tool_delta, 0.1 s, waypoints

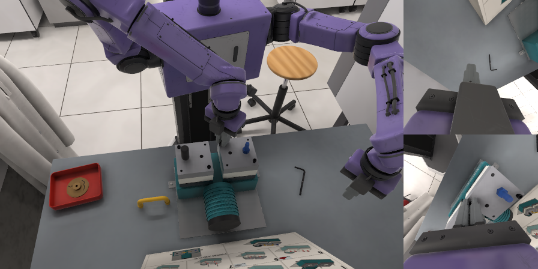R 54 638 440, 0 100 0, 79 0 -61, 8. L 353 626 275, 0 100 0, -72 0 70, 0. Base. Camera 807, -1 81 58, 100 1 0

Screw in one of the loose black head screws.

R499500500500500520511 L501501500500500500500 B500500500
